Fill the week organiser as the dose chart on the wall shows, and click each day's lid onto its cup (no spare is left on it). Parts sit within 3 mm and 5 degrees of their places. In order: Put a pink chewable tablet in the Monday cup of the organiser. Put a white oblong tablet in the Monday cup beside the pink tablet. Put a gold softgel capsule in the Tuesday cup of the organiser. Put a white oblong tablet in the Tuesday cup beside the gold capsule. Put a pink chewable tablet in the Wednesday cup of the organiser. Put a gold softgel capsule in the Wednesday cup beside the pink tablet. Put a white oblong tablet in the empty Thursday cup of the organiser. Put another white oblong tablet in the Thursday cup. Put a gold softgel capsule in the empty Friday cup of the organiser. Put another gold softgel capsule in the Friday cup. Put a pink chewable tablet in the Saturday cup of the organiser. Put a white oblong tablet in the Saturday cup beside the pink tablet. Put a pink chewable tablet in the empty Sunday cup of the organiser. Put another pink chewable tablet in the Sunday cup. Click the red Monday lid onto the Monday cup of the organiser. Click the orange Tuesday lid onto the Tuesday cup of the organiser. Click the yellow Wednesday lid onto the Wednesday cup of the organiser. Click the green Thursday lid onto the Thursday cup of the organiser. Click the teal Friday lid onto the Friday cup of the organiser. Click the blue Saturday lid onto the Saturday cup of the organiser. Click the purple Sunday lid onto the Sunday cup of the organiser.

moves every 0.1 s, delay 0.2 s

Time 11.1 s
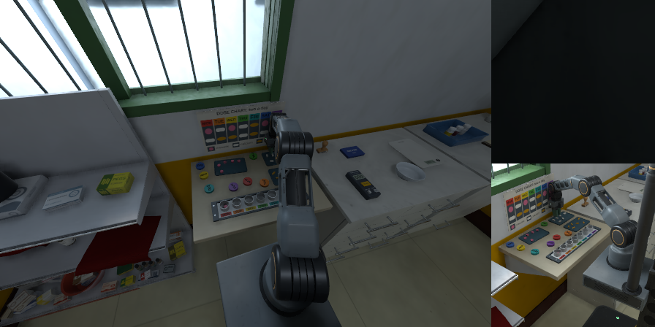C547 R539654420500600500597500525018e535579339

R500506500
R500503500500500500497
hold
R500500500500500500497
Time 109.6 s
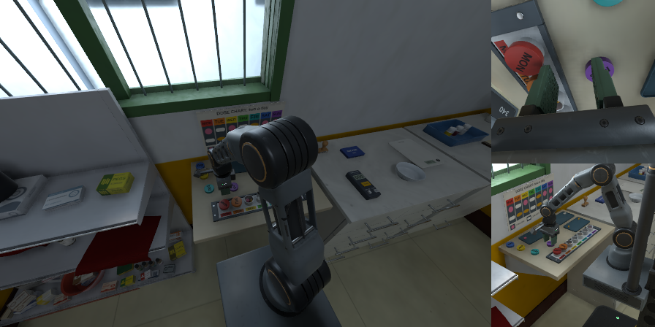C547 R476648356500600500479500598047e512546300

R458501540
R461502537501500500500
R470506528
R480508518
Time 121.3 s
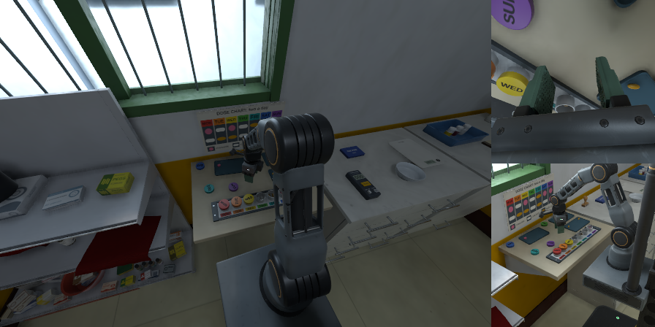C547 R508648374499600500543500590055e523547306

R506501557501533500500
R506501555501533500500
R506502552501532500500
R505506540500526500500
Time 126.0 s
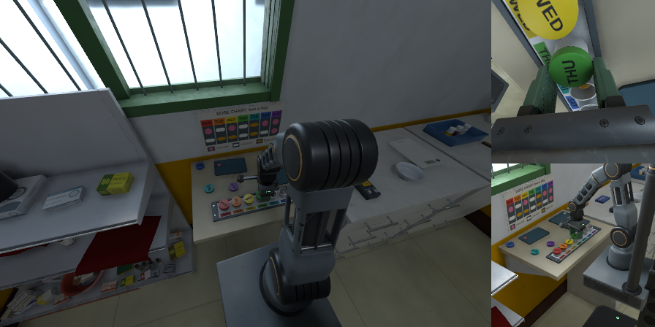C547 R520653348499600500488500599045e528541292

hold
hold
R500500500
hold
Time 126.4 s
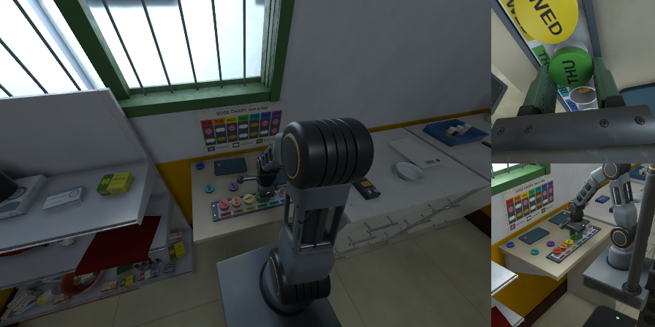C547 R520655348499600500488500599045e528541293

hold
R500502500
R500503500500500500510
R500502500500500500508
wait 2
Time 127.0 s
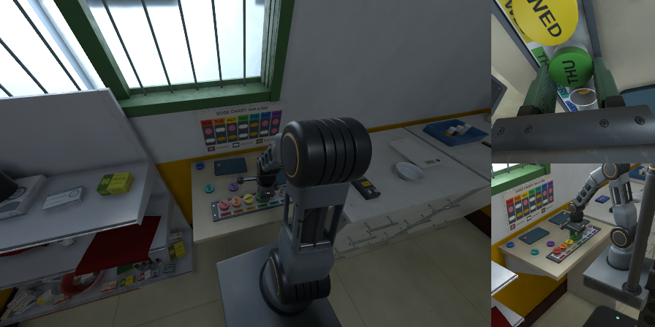C547 R520655348499600500488499599045e528541294

hold
hold
hold
hold
R499499500
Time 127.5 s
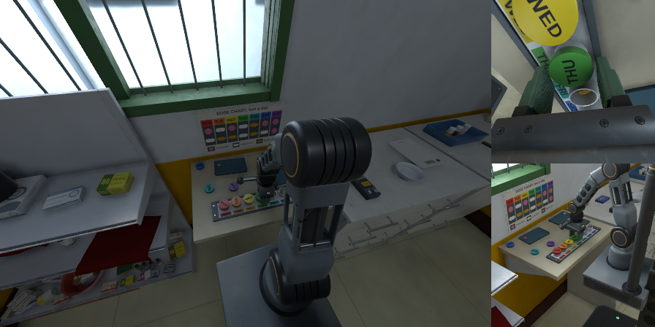C547 R520655348499600500488499599053e528541294

R495493499
R491488499
R493491500
R497497500
hold
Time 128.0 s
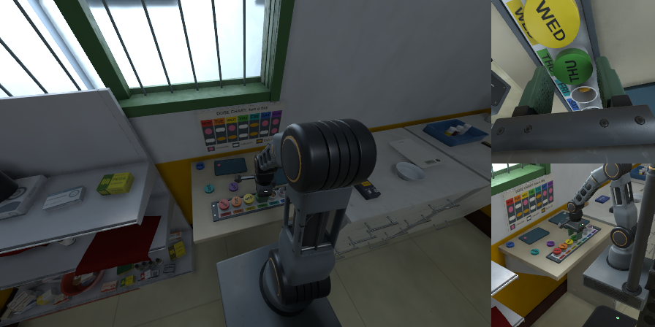C547 R517652348499600501488499599053e528540292

R500500500500500500475
hold
hold
hold
hold
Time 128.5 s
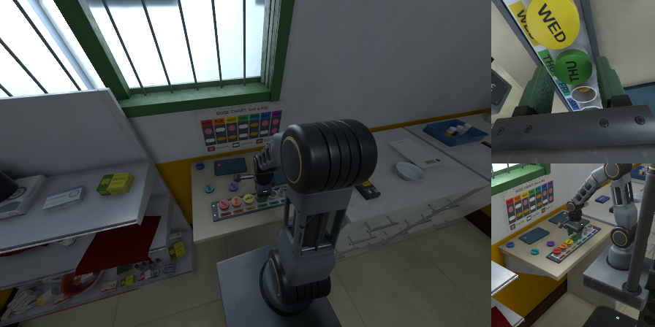C547 R517652348499600500488500599053e527540291

hold
hold
hold
hold
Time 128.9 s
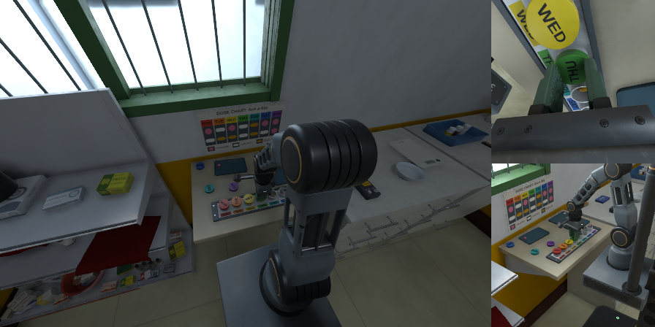C547 R517652348499600500488500599028e527540291

R500504500
R500508500
R500512500
R500516500
R500516500
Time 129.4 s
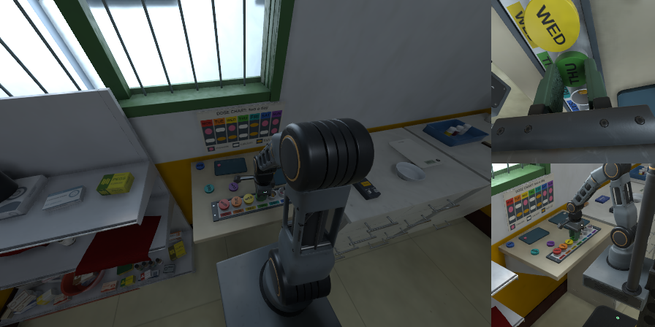C547 R517653348499600501488499599028e527541293

R500515500
R500505500
R500496500
R500494500
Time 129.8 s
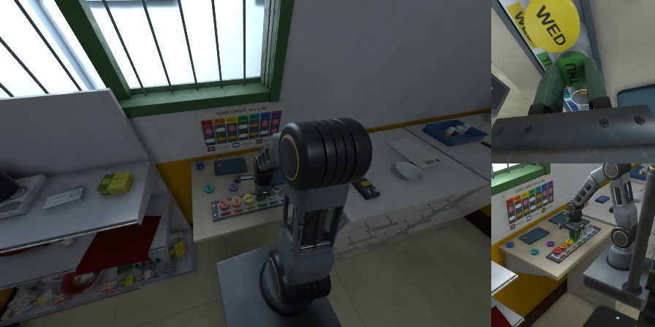C547 R517653349499600501488499599028e527541294

hold
hold
hold
R492494502500500500527
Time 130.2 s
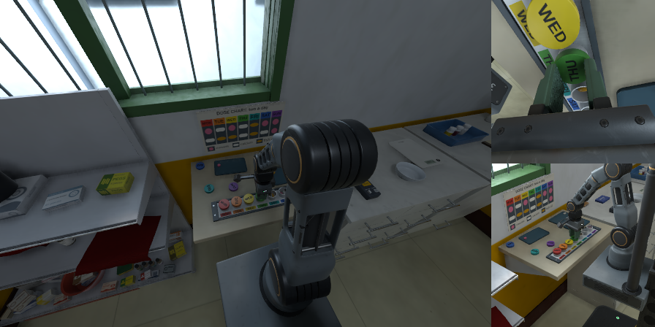C547 R517652348499600500488500599028e527540291

R481490505
R464492508500499500500
R450497512
R444500513500499500500
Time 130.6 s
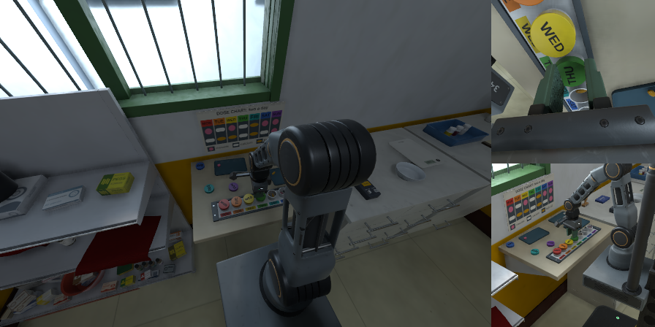C547 R511649350499600500488499599028e526540291

R442500514
R442500513
R442501513
R442502513500499500500
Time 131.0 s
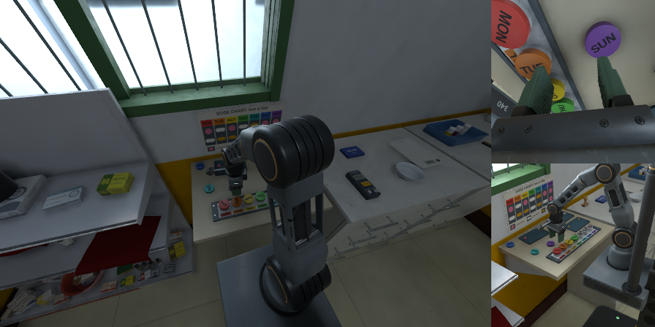C547 R487648355500600501487499599055e518543297

R445502513
R458506510
R473509506
R487506503
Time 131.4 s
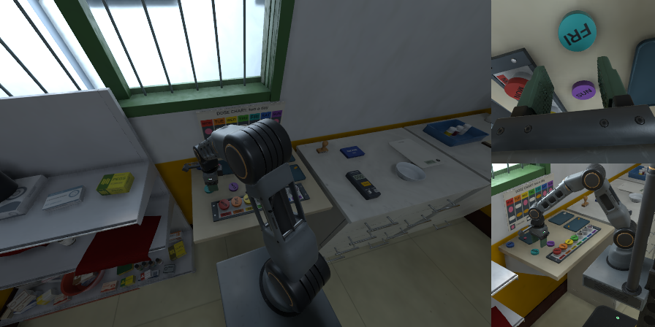C547 R463649361500600500486500599055e506550305

hold
hold
hold
R500510501500499501500
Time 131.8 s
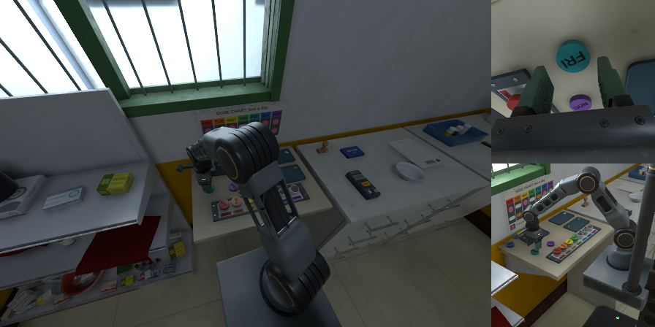C547 R457651362500600500486500599055e501554308

R501519501
R501520500
R500516499500500500460
R500512499500500500460
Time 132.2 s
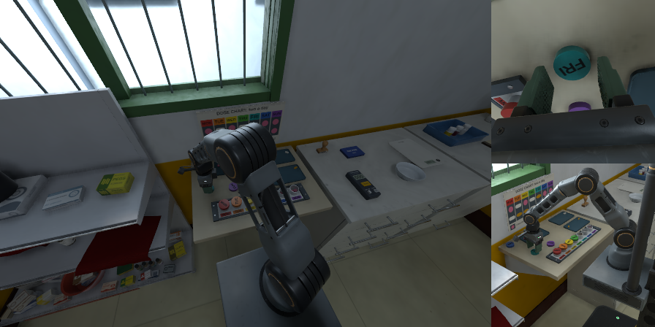C547 R458656362499600500485500599055e500555309

R500507500500500500460
R500503500
R500501500500500500460
R500501500500500500490
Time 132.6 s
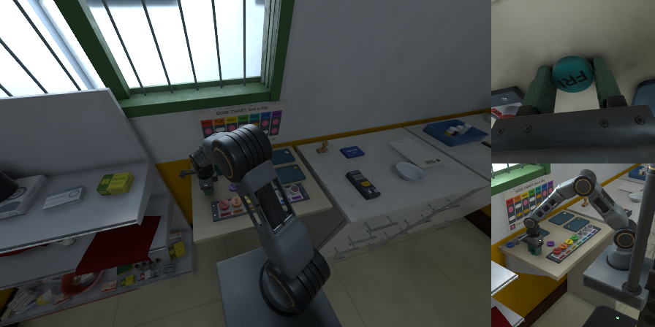C547 R457660362499600500485500599046e499557311

R500501500500500500490
R500501500500500500490
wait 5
R500490500
R502479500
R511473499
R523475497
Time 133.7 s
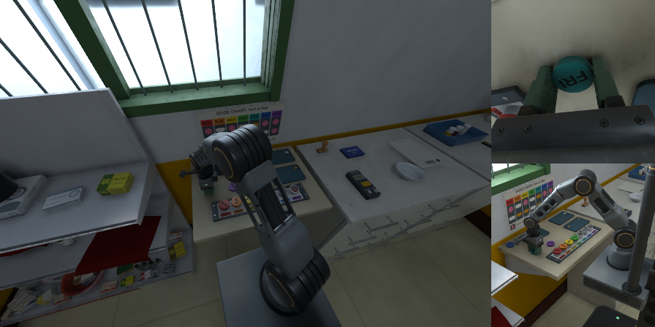C547 R458659362499600500485500599045e499557310

R539483495
R552493492
R558498492
R559499492
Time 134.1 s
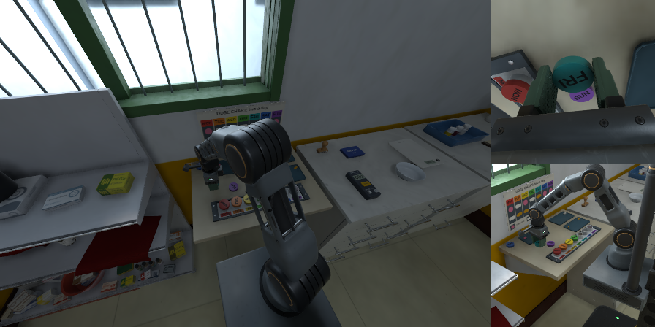C547 R468649361499600500485499599045e507550305

R558500491
R559500491
R559500492
R558500492
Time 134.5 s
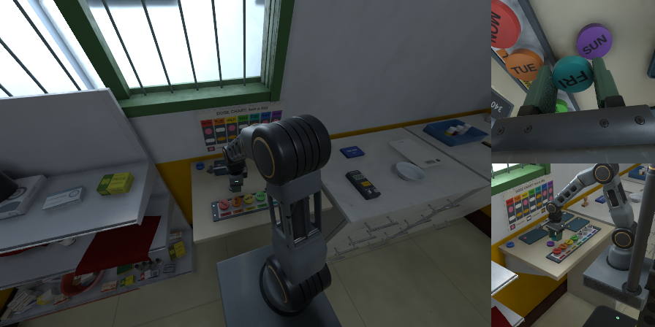C547 R493649357499600500485499599045e519544298

R557502492
R553504492
R539508494
R523511497
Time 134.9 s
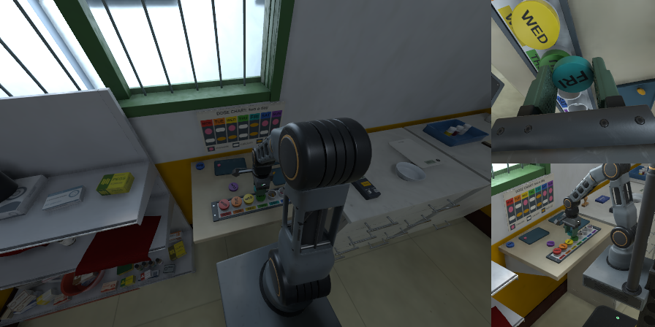C547 R518649353499600501485499599045e528541293

R510509499
hold
hold
R500500501
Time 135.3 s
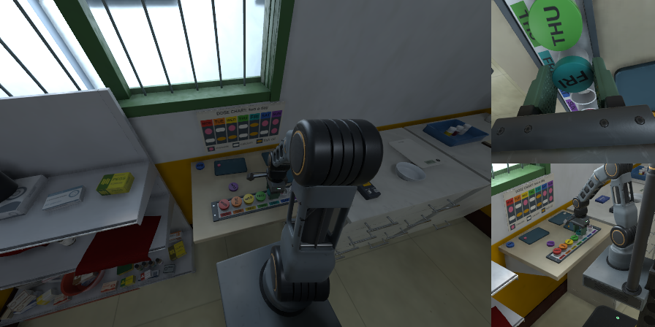C547 R530653351499600500485500599045e531541294

hold
R500501501
R500502501
R500503500
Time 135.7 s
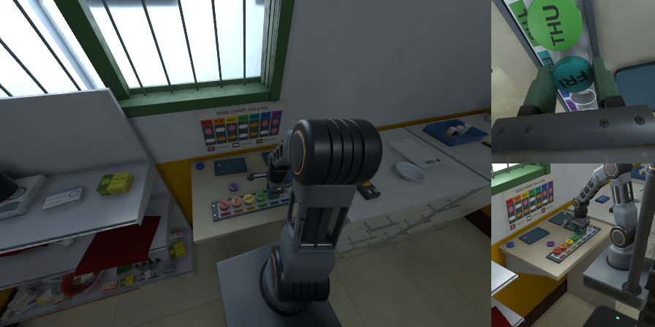C547 R530653351499600500485499599045e531541294

R500504500
R500503500
hold
hold
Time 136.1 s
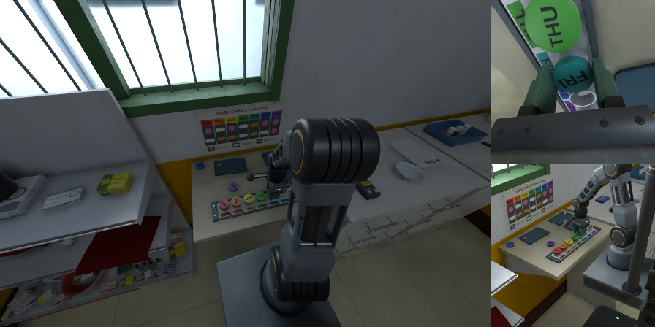C547 R530654352499600501485499599045e531541295

R500501500
R500499500
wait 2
R500502499
R500503499
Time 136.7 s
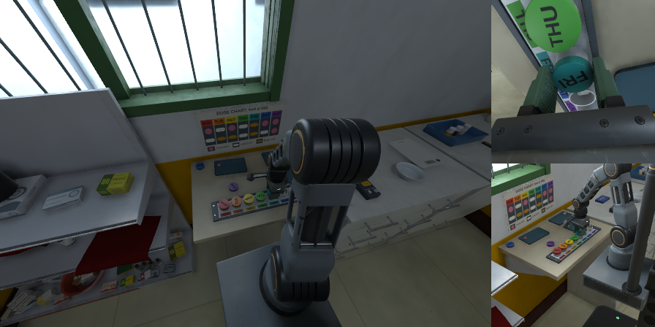C547 R530653351499600501485499599045e531541294

R500503500
hold
hold
R500501500
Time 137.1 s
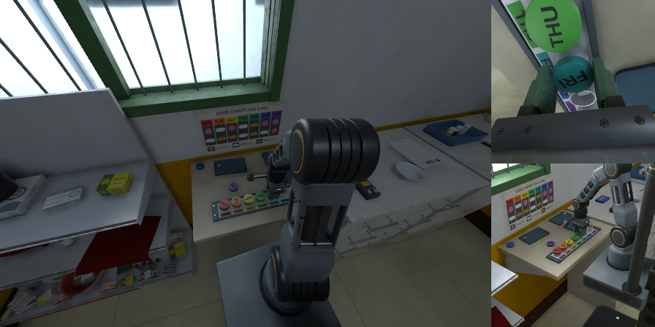C547 R530654351500600500485500599045e531541295

R500499500
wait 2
R500501500
R500502500
hold
